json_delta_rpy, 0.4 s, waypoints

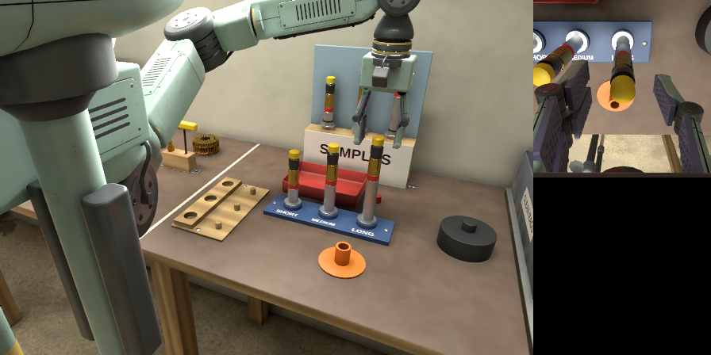R 632 -277 973, 0 0 -100, 0 -100 0, 58. Base. Camera -61 -374 1236, 80 38 -47, 43 -90 -1

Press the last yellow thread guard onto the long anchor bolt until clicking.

{"arm": {"position": {"x": -0.1, "y": -0.1, "z": 3.2}, "grip": 0.58}, "base": {"forward": -0.2, "left": -0.1, "turn_left": 0.0}}
